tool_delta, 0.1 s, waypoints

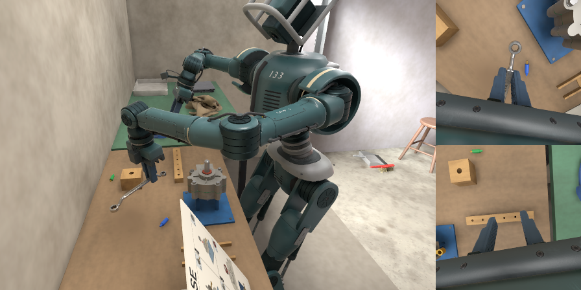R -172 388 1055, -39 92 -11, -28 0 96, 40. L -193 465 716, 9 99 10, 77 0 -64, 11. Base. Camera 598, 1 44 90, 100 -2 0

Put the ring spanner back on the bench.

R500500500 L469489531503494459489 B500500500
